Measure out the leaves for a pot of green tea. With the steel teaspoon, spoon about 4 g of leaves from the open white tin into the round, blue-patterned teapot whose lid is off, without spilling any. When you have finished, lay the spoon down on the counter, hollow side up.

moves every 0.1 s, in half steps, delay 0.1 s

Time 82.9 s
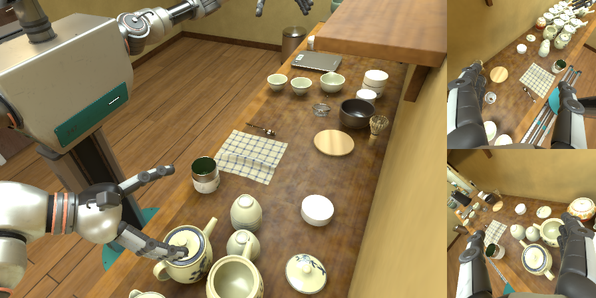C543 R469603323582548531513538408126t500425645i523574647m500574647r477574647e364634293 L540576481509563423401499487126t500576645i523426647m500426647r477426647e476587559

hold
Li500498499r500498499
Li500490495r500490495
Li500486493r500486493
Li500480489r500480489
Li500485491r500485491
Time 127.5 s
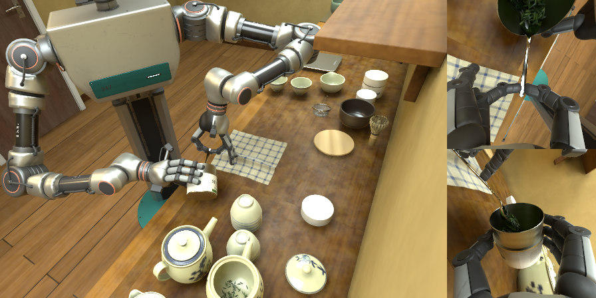C543 R470656385597506478498406466079t500447645i523540646m500544646r477543646e330660400 L476660418476595478403478513003t500513629i523423645m500493631r477416643e559602477

L504498527497500492500
L506496541496498489500
L509492549496498487500
L508490547497500487500
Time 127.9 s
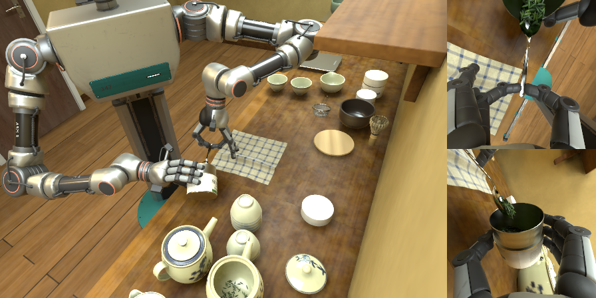C543 R470656386597506478498406466079t500447645i523540646m500544646r477543646e330660400 L478659427484596475402487513003t500513629i523423645m500493631r477416643e560600480

L507488535498500490500
L509482518
L513476502
Rt500518500i500495500m500490499r500491500 L520468492
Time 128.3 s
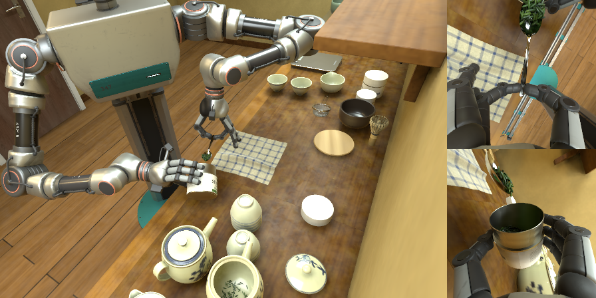C543 R470656385597506478498406466079t500447645i523540646m500544646r477543646e330660400 L480656430487596475401490513003t500513629i523423645m500493631r477416643e561598483

L527462487
L533460483
L535466479
L530470466
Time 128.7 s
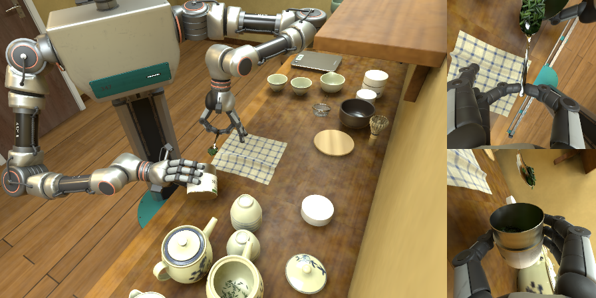C543 R470656385597506478498406466079t500447645i523540646m500544646r477543647e330660400 L487647426487596475401490513003t500513629i523423645m500493631r477416643e562593488

L528474454501498498500
L523474436501496498500e496486467
L519476422503496499500e490486448
L516482419503496499500
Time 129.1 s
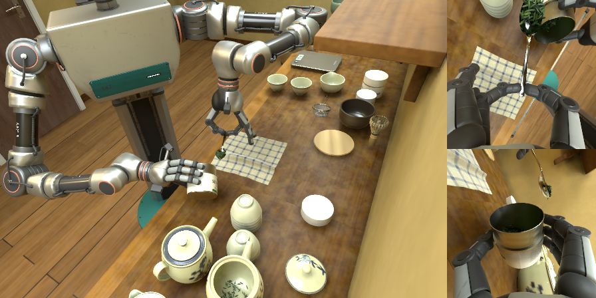C543 R471656385597506478498406466079t500447645i523540646m500544646r477543647e330660400 L492642413488596476401491510003t500513629i523423645m500493631r477416643e561591481

L514490418
L515494416498496499500
L514498415
L513500412498496499500
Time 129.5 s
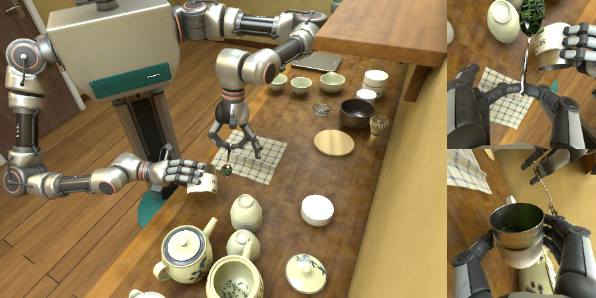C543 R471656385597506478498406466079t500447645i523540646m500544646r477543647e330660400 L495640395489597477401491508003t500513629i523423645m500493631r477416643e557591469

L511502407
L508504403498496499500
L508504403
L507502405e465496440
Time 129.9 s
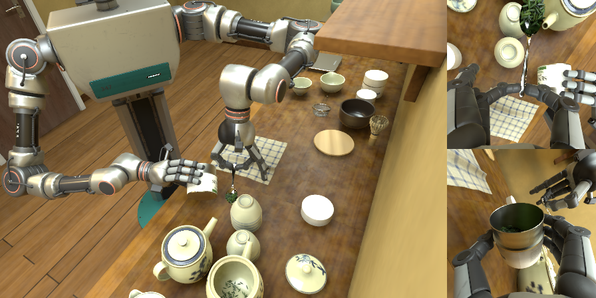C543 R471656385597506478498406466079t500447645i523540646m500544646r477543647e330660400 L497641374489597477401490506003t500513629i523423645m500493631r477416643e551592455

L505502406496496500500e463494441
L504504412
L504506421
L503504432498498499500
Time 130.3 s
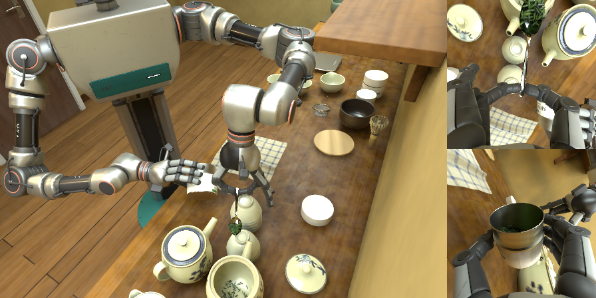C543 R470656385597506478498406466079t500447645i523540646m500544646r477543647e330660400 L498642355489597476401490505003t500513629i523423645m500493631r477416643e542592443

L501506440
L498504450500498496500
L499504457503500490500
L498504463507500486500
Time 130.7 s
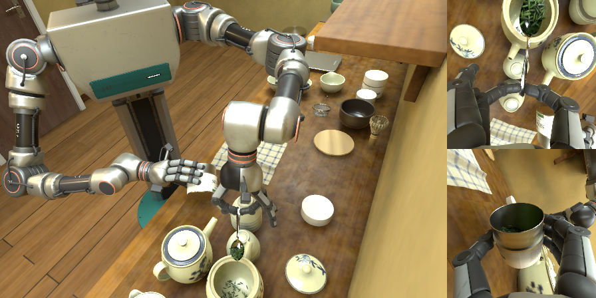C543 R471656385597506478498406466079t500447645i523540646m500544646r477543647e330660400 L498643344492597478400493504003t500513629i523423645m500493631r477416643e533591433

L497504470513500484500
L497502479514500480500
L499498488514500476500t500497498m500507496
L500496496514502471500
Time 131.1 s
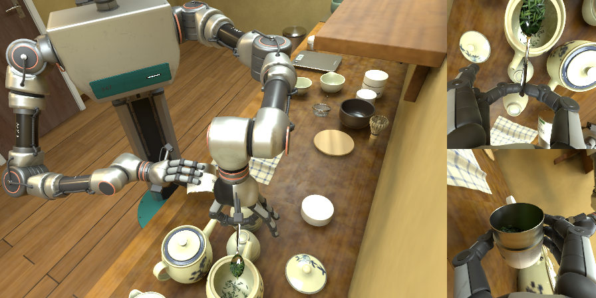C543 R470656385597506478498406466079t500447645i523540646m500544646r477543647e330660400 L498643339506599489400507504003t500513629i523423645m500493631r477416643e522587424

L498494499515504465500
L498492499515506461500
L497492496515508456500
L497490496517510453500
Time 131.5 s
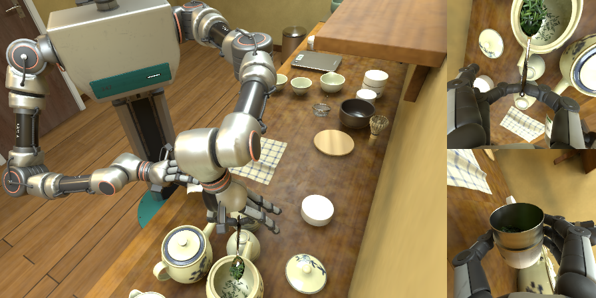C543 R471656385597506478498406466079t500447645i523540646m500544646r477543647e330660400 L499642339537593500408537512003t500513629i523423645m500493631r477416643e508582417

L496490498515512452500
L496488498513514453500
L498488499510514454500
L500488500508516453500
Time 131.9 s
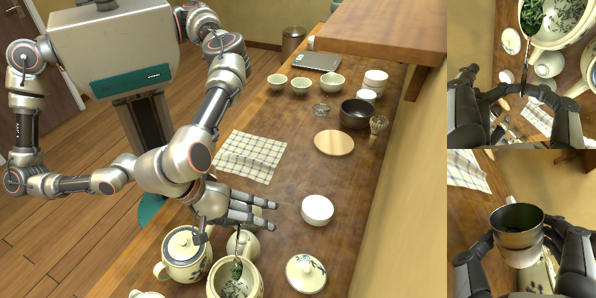C543 R470656385597506478498406466079t500447645i523540646m500544646r477543647e330660400 L499639338564577503425562523003t500513629i523423645m500493631r477416643e494579412

L498490499508518453500
L497492501507518454500
L497492501505518454500
L497492501503518454500
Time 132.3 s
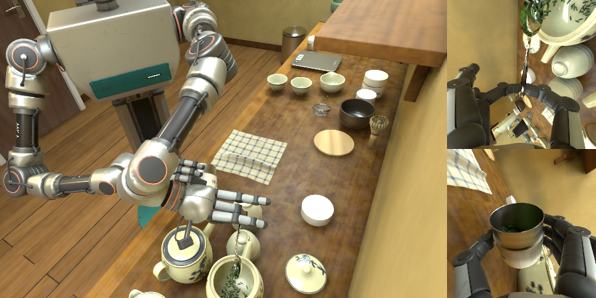C543 R470656385597506478498406466079t500447645i523540646m500544646r477543647e330660400 L499636338588546494458584536003t500513629i523423645m500493631r477416643e486579410

L496492500500518455500
L495488502498518454500
L493484501499520453500
L494480499498520454500
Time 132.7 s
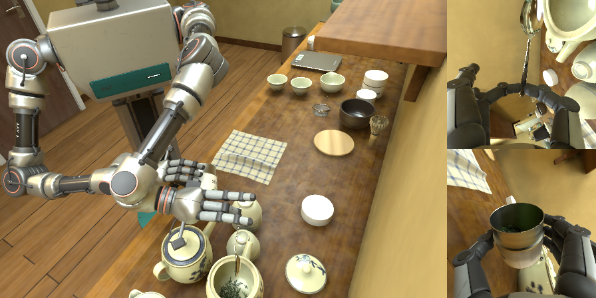C543 R470656385597506478498406466079t500447645i523540646m500544646r477543647e330660400 L499633338597518482490592539003t500513629i523423645m500493631r477416643e480580409

L496480500498518459500
L497484501498512468500
L497490501499508479500
L498498499496500500500
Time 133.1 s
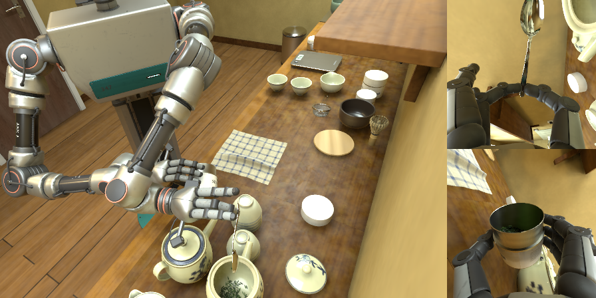C543 R470656385597506478498406466079t500447645i523540646m500544646r477543647e330660400 L498629338596494472517591537003t500513629i523423645m500493631r477416643e477580409

L501504498491492522500
L504512496486486545500
L508516493481484560500
L507518490478486570500
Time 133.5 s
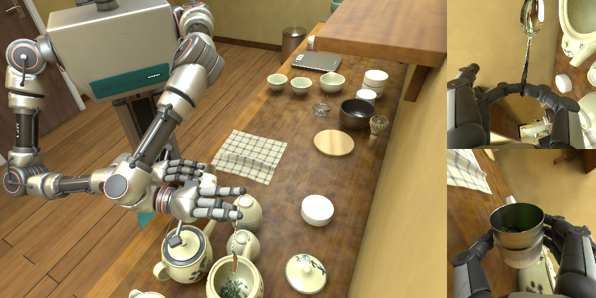C543 R470656385597506478498406466079t500447645i523540646m500544646r477543647e330660400 L498632337596520480486595528003t500513629i523423645m500493631r477416643e481578410

L509520487478488574500
L509522482479490577500
L509522478478494579500
L508524470478498583500
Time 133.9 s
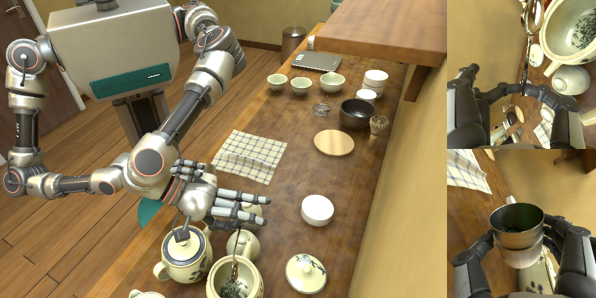C543 R470656385597506478498406466079t500447645i523540646m500544646r477543647e330660400 L499637333573566480435575511002t500513629i523423645m500493631r477416643e498576414

L509526464477502585500
L511520465480506575500
L508514470484508559500
L504508484490506533500
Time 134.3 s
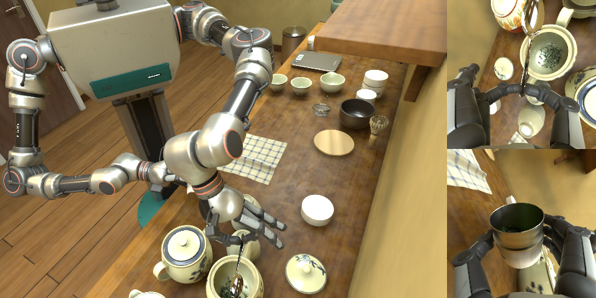C543 R471656386597506478498406466079t500447645i523540646m500544646r477543647e330660400 L500642325526591468405529506002t500513629i523423645m500493631r477416643e515582420

hold
L498502499498502504500
hold
hold
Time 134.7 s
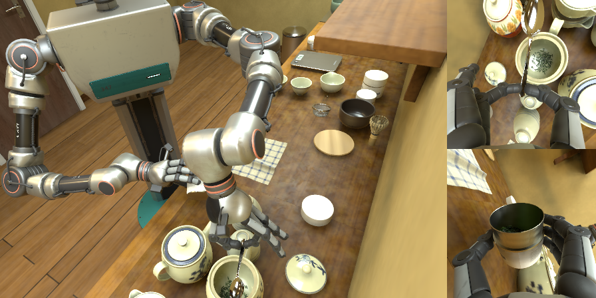C543 R470656385597506478498406466079t500447645i523540646m500544646r477543647e330660400 L500643325523591466404527506002t500513629i523423645m500493631r477416643e517584422

R501498503509500500500 L513500527502502501500
R499498506516500499500 L527500554504504502500
R502498510522500500500 L539498578506504505500e576504554
R503498513527500500500 L546498595509504509500
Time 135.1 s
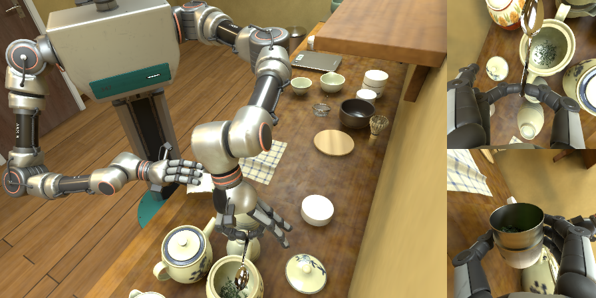C543 R470656386597508479498410456079t500447645i523540646m500544646r477543647e330661401 L505643335521592468404525509003t500513629i523423645m500493631r477416643e528584429

R501500512531500500500 L555500608509506509500
R501500512534500499500 L559500615512508508500
R500498513535500497500 L561498620512508508500
R500498513535500497500 L561498620511506510500
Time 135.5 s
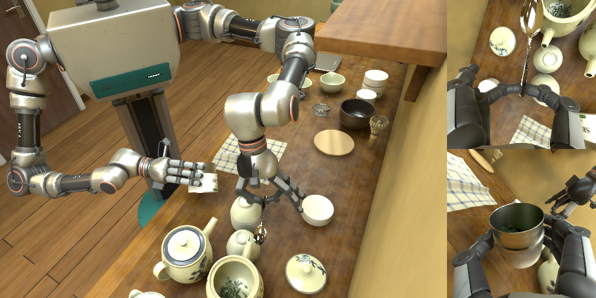C543 R471656389598513482498424435079t500447645i523540646m500544646r477543647e331662403 L517643359514595473403519515003t500514629i523423645m500493631r477416643e547584449

R500500513537500498500 L558498616511506510500
R500500513537500498500 L555500608512506508500
R499500515534500499500 L551508599512506508500
R499502515532500498500 L545520592510506507500
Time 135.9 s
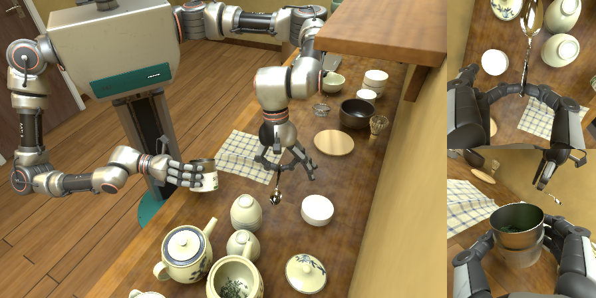C543 R470656393598516486497447415079t500447645i523540646m500544646r477543647e332664405 L530644385506598479403511521003t500513629i523423645m500493631r477416643e558585471

R500506518532500498500 L545540590510506507500
R501508521535502497500 L545558588509506509500
R502510519535502497500 L540570576507506508500
R500512518532500498500 L531574563504504504500
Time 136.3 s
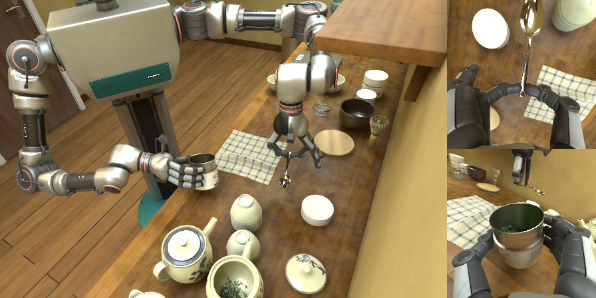C543 R471657397598518490496468405079t500447645i523540646m500544646r477543647e333667410 L538655401501599484403505526003t500513629i523423645m500493631r477416643e563590489

R499514515530500499500 L519572538504502502500
R498516513528500498500 L509566518e500512509
R500518509525500499500 L504562504
R499518506521500499500 L502560501
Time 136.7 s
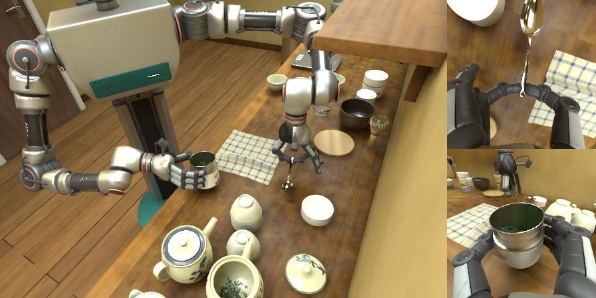C543 R471661400598519494496489401079t500447645i523540646m500544646r477543647e333668413 L541669406500599486404504527003t500513629i523423645m500493631r477416643e563594493

R500518504516500499500e496504507 L499546502
R498520504513500500500e497502505 L499530502
R499520502509500500500e497500501 L498518499
R500518500e496498498 L498512499
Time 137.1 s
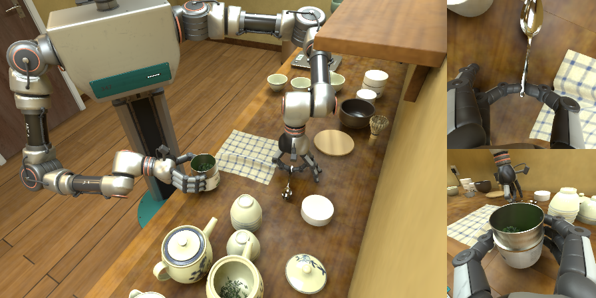C543 R470665400598519496496499400079t500447645i523540646m500544646r477543647e332668414 L541677407500599485404504526003t500513629i523423645m500493631r477415643e563596492

R500512500e497498496 L500510500
R501510498e499500497
hold
hold
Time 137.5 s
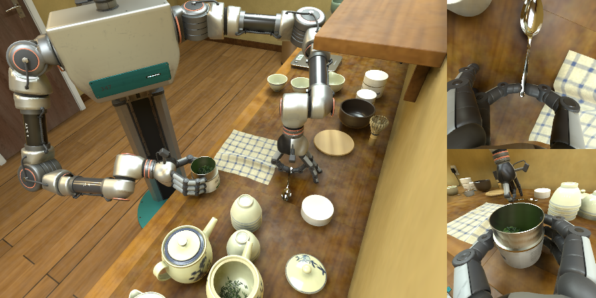C543 R470667400598519496496499400079t500447645i523540646m500544646r477543647e332668413 L541677407501599485404505526003t500513629i523423645m500493631r477414642e562596492

R502500501
hold
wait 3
R504500497
hold
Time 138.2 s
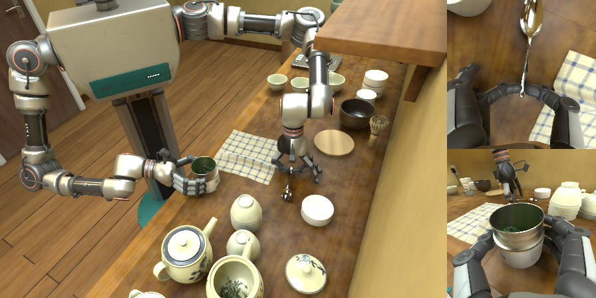C543 R471667400598519496496499400079t500447645i523540646m500544646r477543647e332668413 L541677407502599485404505526003t500513629i523423645m500493631r477414642e562596491

hold
hold
L501502498500500500500
R500502500
hold
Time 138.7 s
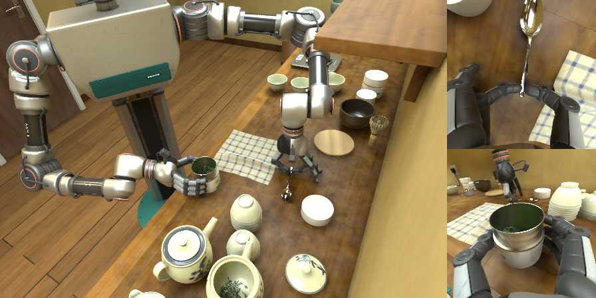C543 R471667400598519496496499400079t500447645i523540646m500544646r477543647e332668413 L541677406503599485404507526003t500513629i523423645m500493631r477414642e562596491

R500500500
L500500500500500500500
hold
hold
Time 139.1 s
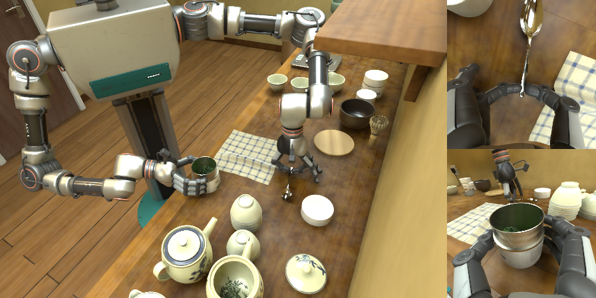C543 R471667400598519496496499400079t500447645i523540646m500544646r477543647e332668413 L541677406503599485404507526003t500513629i523423645m500493631r477415642e562596491

hold
hold
Rt500509501i500497500m500495500r500495500 Lt500498498m500503498r500500501
Rt500499500i500500501m500499500r500499500 Lt500499500m500501500r500499500
Ri500501500m500501500r500501500 Lt500501500m500499500r500501500
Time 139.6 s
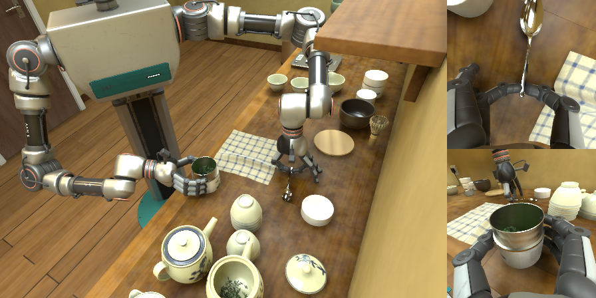C543 R471667400598519496496500400080t500446645i523541647m500544647r477544647e332668413 L541677406503599485404507526003t500514629i523423645m500493631r477414642e562596491

Rt500499500i500502500m500502500r500502500 Lt500502500m500498500r500502501
Rt500499500i500503500m500502500r500503500 Lt500503500m500497500r500501501
Rt500498500i500503500m500503500r500503500 Lt500504500i500498499m500496500r500499500
Rt500492500i500512500m500509500r500510500 Lt500508500i500489494m500489499r500495497
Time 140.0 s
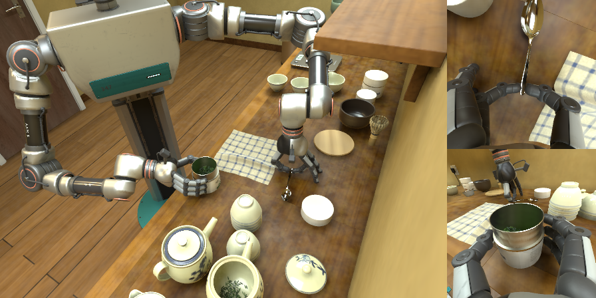C543 R471667400598519496496499400085t500444645i523543647m500547647r477546647e332668413 L541677406503599485404507526008t500516629i523423645m500491631r477413642e562596491

Rt500494500i500513500m500509500 Lt500512500i500486493m500485500r500488491
Rt500498500m500507500r500507500 Li500482490m500487500r500491493
Rt500502500 Lt500505500i500489493m500492500r500489491
Rt500503500 Lt500502500i500490492
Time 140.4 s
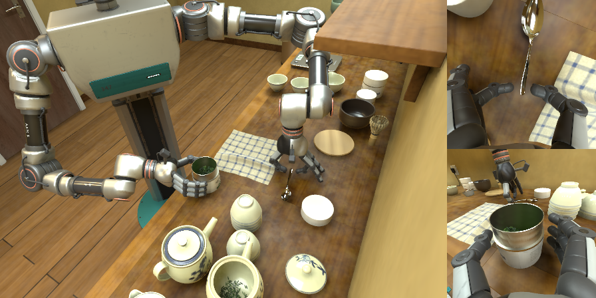C543 R471667400598519496496499400097t500440645i523555647m500555647r477555647e332668413 L541677406503599485404506526031t500526629i523405636m500477631r477407637e562596491

Li500496497r500492493
Li500492493r500494495
Li500496496
R491500500t500495500i500506500m500506500r500506500 L500494500501500503500i500497498
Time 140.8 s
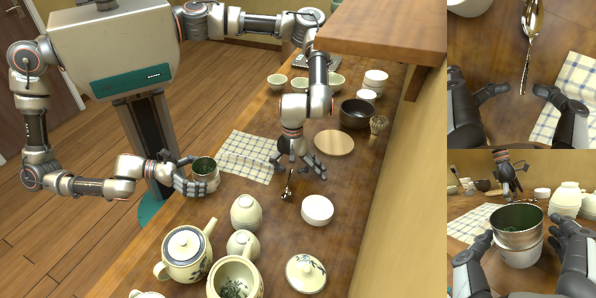C543 R471667400598519496496499400095t500442645i523556647m500556647r477555647e332668413 L541677406503599485404506526034t500527629i523398630m500475631r477400631e562596491

R478496500t500491500i500511500m500511500r500512500 L502484501501502507500
R462492501i500511500m500511500r500511500 L502472501r500499499
R450490502t500492500 L500460500
R445486502 L498444499499500497500i500499499
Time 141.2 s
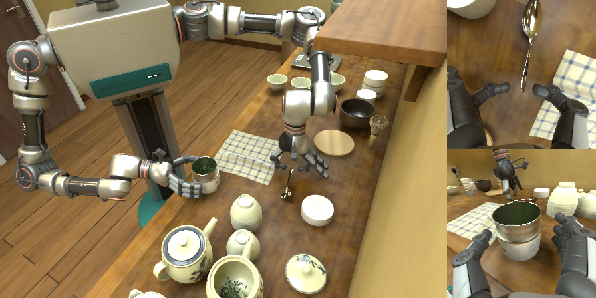C543 R463666400598519495495500400116t500434645i523568647m500567647r477567647e324666413 L541672406499599485404503527034t500527629i523398630m500475631r477399630e563595493

R445482502 L497430501496498491500
R449472503502498505500 L497418501490498484500r500498498
R451456504502498514500 L497408501488498479500
R452442503501498525500 L498412504487498478500
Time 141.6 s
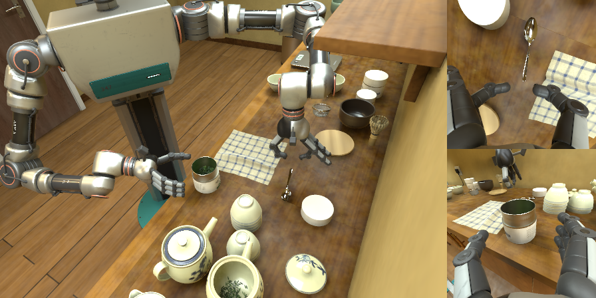C543 R453661401597522496496500400119t500431645i523568647m500568647r477568647e314663414 L541657407508598480404513525034t500527629i523398630m500475631r477399631e563589496

R453434501501500534500 L499428502488498480500
R458434499500500536500 L500454500493500487500
R468444497500500531500 L501480498498500495500
R479462498501500521500
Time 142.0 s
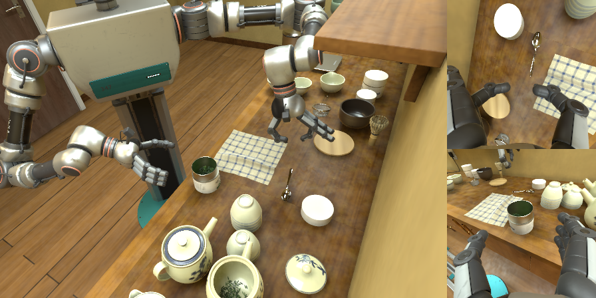C543 R443648401590544496496499400120t500430645i523568647m500568647r477568647e316658404 L541643407520594473406526523034t500527629i523398630m500475631r477399631e564586498

R491482500502500510500
hold
hold
hold
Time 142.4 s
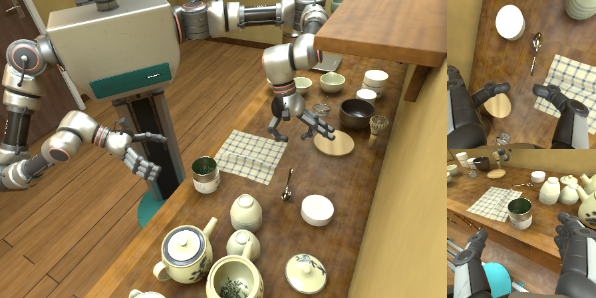C543 R441644401587550496496500400120t500430645i523568647m500568647r477568647e318657401 L541643407520594473406527523034t500527629i523398630m500475631r477399631e564586498

hold
hold
hold
hold
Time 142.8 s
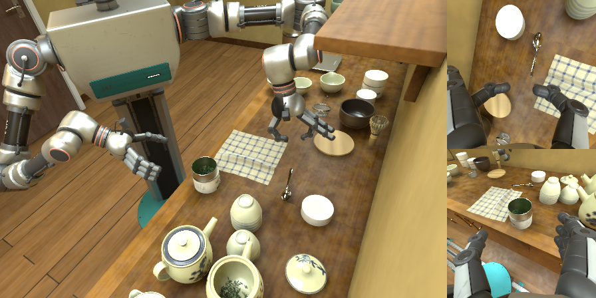C543 R441644401587550497496500400120t500430645i523568647m500568647r477568647e318657401 L541643407520594473406527523034t500527629i523398630m500475631r477399631e564586498

hold
hold
hold
hold
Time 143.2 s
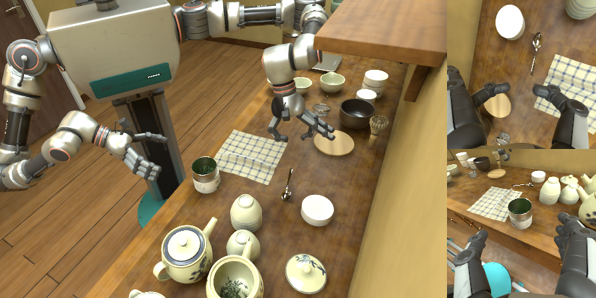C543 R441644401587550497496500400120t500430645i523568647m500568647r477568647e318657401 L541643407520594473406527523034t500527629i523398630m500475631r477399631e564586498

done
